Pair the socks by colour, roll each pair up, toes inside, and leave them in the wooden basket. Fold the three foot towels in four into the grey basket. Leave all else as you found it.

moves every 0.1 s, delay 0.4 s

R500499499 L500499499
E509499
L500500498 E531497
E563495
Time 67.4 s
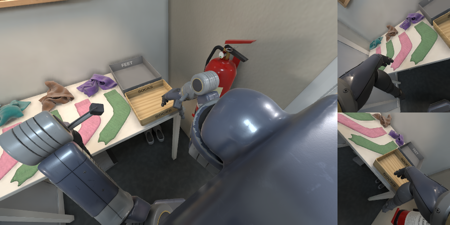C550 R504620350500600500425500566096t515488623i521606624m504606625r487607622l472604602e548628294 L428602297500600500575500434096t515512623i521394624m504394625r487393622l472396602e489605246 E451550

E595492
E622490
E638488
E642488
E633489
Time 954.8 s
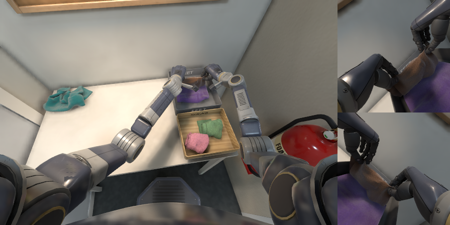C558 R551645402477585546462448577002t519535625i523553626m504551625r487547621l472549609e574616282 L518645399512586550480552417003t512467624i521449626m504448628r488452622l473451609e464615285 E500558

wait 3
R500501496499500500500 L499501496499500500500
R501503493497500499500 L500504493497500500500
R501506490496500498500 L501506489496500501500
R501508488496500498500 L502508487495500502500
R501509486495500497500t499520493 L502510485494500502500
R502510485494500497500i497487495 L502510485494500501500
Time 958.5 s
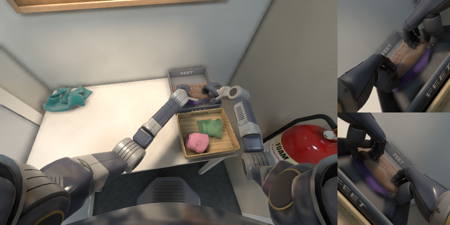C558 R556663379490597520457477587032t515524624i521572624m504569625r487568621l472570609e575622270 L523663376505597522476522406032t515477624i521429625m504431625r487430621l472429609e464620278 E500558

hold
hold
L500500499
hold
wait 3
R499495496 L500495497
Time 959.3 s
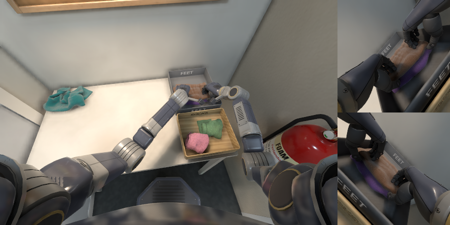C558 R556663379490597520457477587030t515524624i521570625m504569625r487570622l472572609e575622270 L523663376505598522476522406030t515476624i521431626m504431625r488430621l473428609e464620278 E500558

R499491493 L500491494
R499486493 L499486492
R499482494 L499482493
R499479496 L498479496
R497478498 L497478499501500499500
R497477499501500501500 L496477500
R496476499 L495477499501500500500
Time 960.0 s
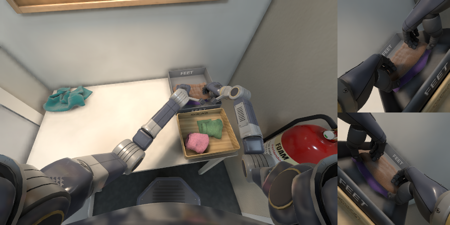C558 R556661378490597520457477587030t515524624i521570625m504569625r487570622l472572609e575623268 L523661374505597522476522406030t515476624i521431626m504431625r488430621l473428609e463621277 E500558

R496475499501500500500 L494476499
R496476499501500500500 L494476499501500500500
R496477500 L494477500
R496479500501500501500e507495507 L494479500501500500500
R496483500 L494483500
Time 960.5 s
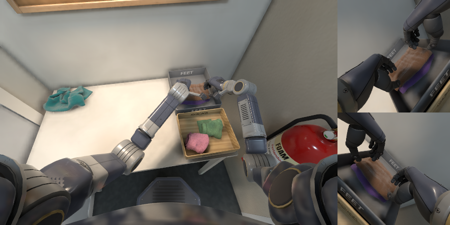C558 R555648377489597521457476587030t515524624i521570625m504569625r487570622l472572609e576623269 L522648373506597523476524406030t515476624i521431626m504431625r488430621l473428609e463621277 E500558

R497487500 L495488500
L497493499
R499497499
R499499499
hold
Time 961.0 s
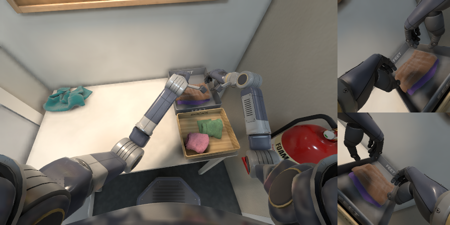C558 R553637377488597523457474587030t515524624i521570625m504569625r487570622l472572609e578620271 L519637374506597525476525406030t515476624i521431626m504431625r488430621l473428609e463620279 E500558

hold
L499499499
hold
R499500499
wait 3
R496499498t500493500i500506500m500507500r500507500l500507500 L491498497500498499500t500507500i500493500m500493500r500493500l500493500
R493498496501499500500 L482497494500497499500
R489497495 L472497491500495500500t500505500
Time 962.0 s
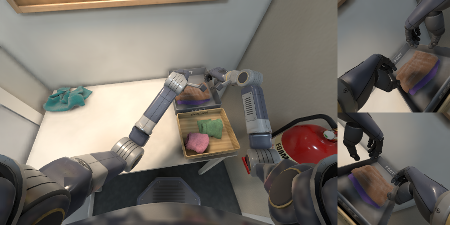C558 R553635377488597523457474587030t515524624i521570625m504569625r487570622l472572609e578620272 L518635374506597524476525406030t515476624i521431626m504431625r488430621l473428609e463620279 E500558

R486496494500499500500 L465496490500494500500
R484497494500498500500 L459497489500492500500
R485497494 L457497489500492500500
R485497494501499500500 L457497490499492500500
R485497493 L457498491499492501500
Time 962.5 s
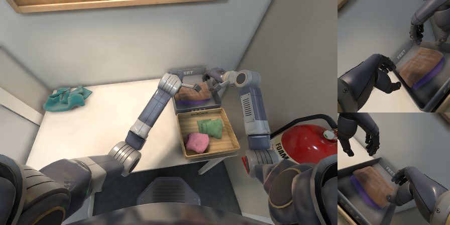C558 R550635376488596523456474586043t515518624i521576625m504576625r487577622l472579609e578621271 L510634371505597525482525405043t515482624i521424626m504424625r488423621l473422609e460622276 E500558

R485497494500498500500 L457498492500492501500
R486498494500498500500 L456499492500492500500
R486497494 L457499492499491500500
R486498494500499500500 L457499492499491500500
R486498494500498500500 L457499493500492500500
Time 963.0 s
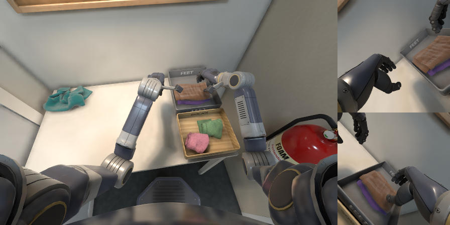C558 R542633373487596524454473585044t515517624i521576625m504576625r487577622l472579609e575622270 L486633366501597525496525403044t515483624i521424626m504424625r488423621l473421609e454627267 E500558

R487499494501498501500 L457500493500492500500
R488499494 L458500493499493501500
R488499494500499500500 L458500494498494500500
R488499495500498500500 L457501496498495500500
R488499495500498500500 L457503497498495500500
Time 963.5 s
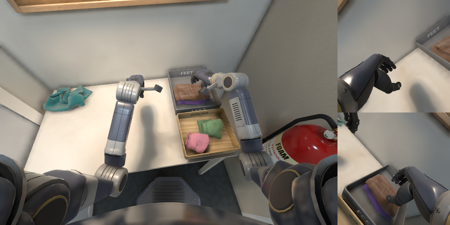C558 R535633371486596523452473584044t515517624i521576625m504576625r487577622l472579609e574623270 L465632363498597524510524404044t515483624i521424626m504424625r488423621l473421609e450629260 E500558

R488499495 L457504497499494499500
R488500495500499500500 L457504498499494499500
R488500494500498500500 L457505499498495500500
R489499494500498500500 L457506501498495500500
R490499495 L457507502499494500500
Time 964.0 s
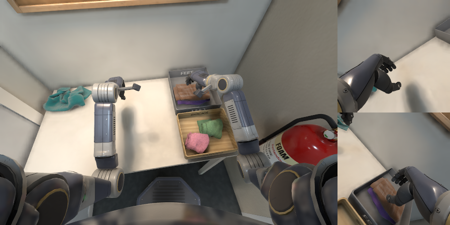C558 R528632368485596523450472582044t515517624i521576625m504576625r487577622l472579609e572624269 L439634360496598521523521405044t515483624i521424626m504424625r488423621l473421609e447630258 E500558

R490500495500499500500 L458508502499494500500
R489500495500498500500 L457509503498495500500
R490499495500498500500 L457509504499495499500
R490499496 L457510505499494500500
R491499496500499500500 L458511505499494500500
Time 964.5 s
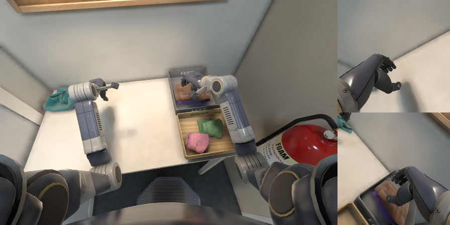C558 R522632366485596523448473581044t515517624i521576625m504576625r487577622l472579609e571624269 L417637360495598518532518407044t515483624i521424626m504424625r488423621l473421609e445629261 E500558

R491499495500498500500 L458511506499495500500
R491499495500498500500 L458511507499495500500
R491499495 L460511507498495500500
R493499496501499500500 L464511506498495500500
R495500497 L471508505499496500500
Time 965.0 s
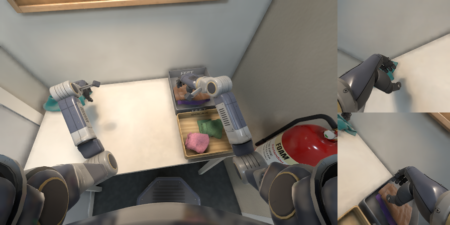C558 R516632364484596522445473579044t515517624i521576625m504576625r487577622l472579609e569624269 L391643363494599514542515411044t515483624i521424626m504424625r488423621l473421609e440626269 E500558

R496500497500499500500 L480506503500497500500
L490502501
hold
L501499499
hold
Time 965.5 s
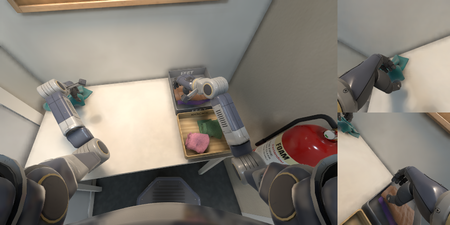C558 R512633362484596522443472578044t515517624i521576625m504576625r487577622l472579609e569625269 L372649367494599510550511414044t515483624i521424626m504424625r488423621l473421609e433621278 E500558

hold
hold
R502499499 L502499499
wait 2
R501500499
hold
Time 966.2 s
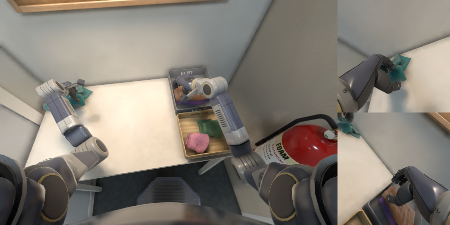C558 R512633362484596522443473578044t515517624i521576625m504576625r487577622l472579609e568625269 L370650367494599510550512414044t515483624i521424626m504424625r488423621l473421609e431620279 E500558

hold
L498501500499502500500
L494503501499504499500
L491506501498506499500
L489509502497508499500
L489511502497510499500
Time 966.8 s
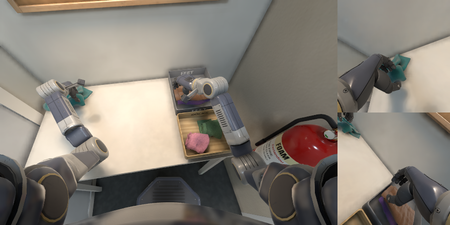C558 R512633362484596522443473578044t515517624i521576625m504576625r487577622l472579609e568625269 L370650367494599510550512414044t515483624i521424626m504424625r488423621l473421609e431620279 E500558

L491512502497510498500
L494513501497508499500
L496513501498506500500
L498514501
L499515500
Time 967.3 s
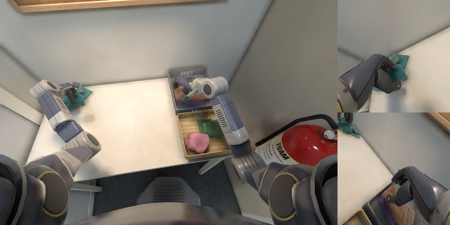C558 R512633362484596522443473578044t515517624i521576625m504576625r487577622l472579609e569625269 L365655369498600505537506407044t515483624i521424626m504424625r488423621l473421609e425616283 E500558

L499516500
L499516499
L500516499
L501515499
L501514498
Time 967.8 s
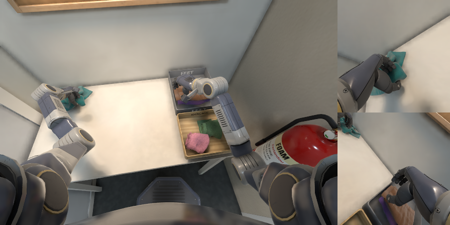C558 R512633362484596522443473578044t515517624i521576625m504576625r487577622l472579609e569625269 L363663369499600503530503405044t515483624i521424626m504424625r488423621l473421609e421612285 E500558

L501513498
L501512497m500498501
L502512497498500498500
Li500498500m500497502r499499501
hold
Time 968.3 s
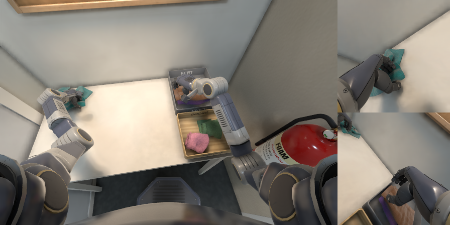C558 R512633362484596522443472578044t515517624i521576625m504576625r487577622l472579609e568625270 L362670371497600504530505405043t515483624i521424625m504425624r488424621l473421609e419612285 E500558

L502511496m500496503r499498501
L502509496i500497500m500495503
L502507496
L501506497m500495502r500497501
L501505497i500497501m500495502
hold
Lm500495502r499498501
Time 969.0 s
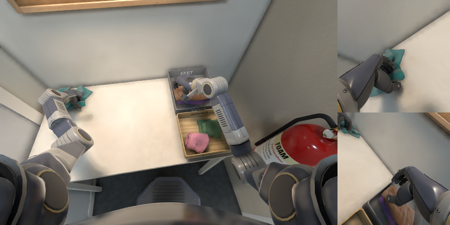C558 R512633362484596522443472578044t515517624i521576625m504576625r487577622l472579609e568625270 L362670371497600505530506405042t515483624i521425625m504425625r488424621l473421609e419612286 E500558

hold
Li500499500
L501506498t500496500i500504500m500503501r500504500l500504500
Lt500495500i500505500m500505500r500506499
Lt500495500i500506500m500506500r500506499l500504500
Lt500496500i500506500m500506500r500506500l500505500
Lt500496500i500506500m500505500r500505500
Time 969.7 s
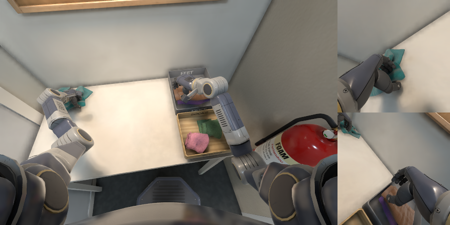C558 R512632362484596522443472578044t515517624i521576625m504576625r487577622l472579609e568625270 L362669371498600504530505405044t515483624i521423626m504424626r487423622l473421609e419612285 E500558

Lt500496500i500506500m500505500r500505500l500505500
Lt500496500i500506500m500505500r500505500l500505500
Lt500496500i500506500r500505500l500505500
Lt500496500i500506500m500504501r500505500l500505500
Lt500495500i500507500m500504501r500505500l500505500
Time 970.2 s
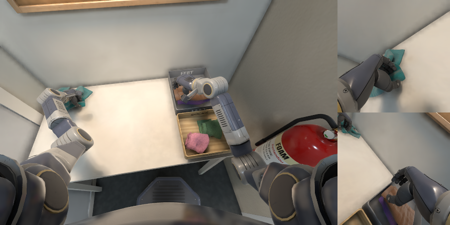C558 R512633362484596522443473578044t515517624i521576625m504576625r487577622l472579609e568625270 L362670371498600504530505405030t515476624i521431626m504432625r488431622l473429609e419612285 E500558

Lt500495500i500507499m500505500r500505500l500505500
Lt500495500i500507499m500505500r500505500l500505500
Lt500495500i500507500m500505500r500505500l500506500
Lt500495500m500505500r500505500l500506500
Lt500494500i500507498m500505500r500506500l500506500
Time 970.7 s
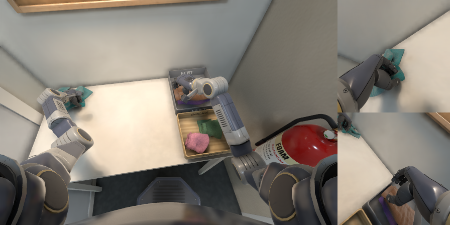C558 R512633362484596522443473578044t515517624i521576625m504576625r487577622l472579609e568625269 L362670370498600504530504405016t515470625i521441626m504437625r488439622l472436609e419612285 E500558

Lt500493499i500507498m500505500r500506500l500506500
Lt500496499i500504499m500505500r500506500l500506500
Lm500506499r500505499
Lt500491498i499504499m500501499
Lt501483495i499508497m500502498
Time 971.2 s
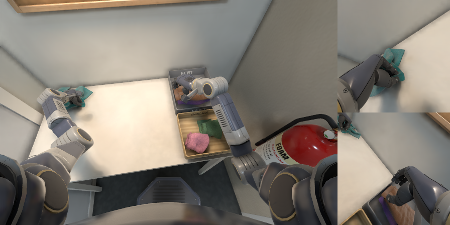C558 R512633362484596522443473578044t515517624i521576625m504576625r487577622l472579609e568625269 L362670370498600504530504405005t516466625i521447626m504443625r488445622l472444609e419611285 E500558

Lt501477493i499511496m500503498
Lt502477492i499513495m500505498
Li498513495
hold
L501503497
hold
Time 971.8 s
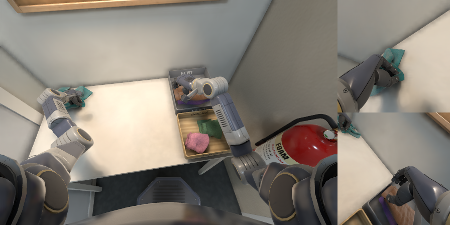C558 R512633362484596522443473578044t515517624i521576625m504576625r487577622l472579609e568625270 L362670370498600504530504405003t516465626i522448626m504446625r487452622l472451609e419611285 E500558

Li499513495
hold
L501503496
hold
L501504497
hold
hold
L502504496
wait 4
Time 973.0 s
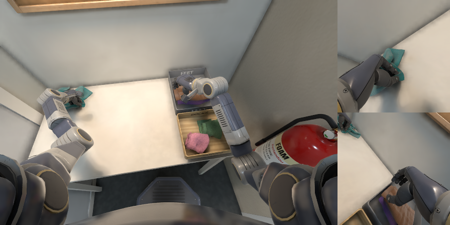C558 R512633362484596522443473578044t515517624i521576625m504576625r487577622l472579609e568625270 L362670370498600504530504405002t515465625i521448626m504446625r487452622l472451609e419612285 E500558

hold
L501504497
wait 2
L505500497
L510496497500501499500
L516493498501502500500
L520490500
L524492500501501500500
L525496501
